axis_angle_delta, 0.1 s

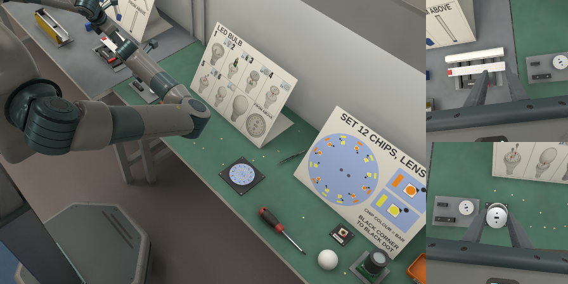R 561 58 113, 41 -3 -91, -8 -100 0, 48. L 572 357 149, 39 9 -92, 1 -100 -9, 40. Base. Camera -62 -924 1277, 41 45 -79, 74 -67 0

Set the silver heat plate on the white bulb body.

right position: 0.2 -0.1 -0.1; gripper: 3.8
left position: 0.0 0.0 0.0
base: 0.0 0.0 0.0
